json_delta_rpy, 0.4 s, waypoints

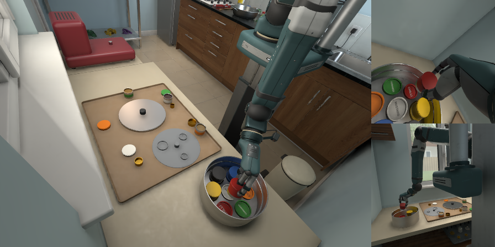R 492 370 140, 26 18 -95, 71 63 31, 33, tips 15 14 124, 15 79 125, 6 45 63. Base. Camera 815 434 626, -46 -53 -71, -83 54 14

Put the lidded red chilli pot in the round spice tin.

{"arm": {"position": {"x": 18.3, "y": 10.9, "z": -69.9}, "rotation": {"roll": 0.1, "pitch": -1.4, "yaw": 0.4}, "grip": 0.19, "thumb": {"thumb_x": 0.9, "thumb_y": 13.7, "thumb_z": -1.8}, "index": {"index_x": 1.2, "index_y": -13.8, "index_z": -1.8}, "middle": {"middle_x": 0.0, "middle_y": 0.0, "middle_z": -0.1}}, "base": {"forward": -0.1, "left": 0.0, "turn_left": 0.0}}
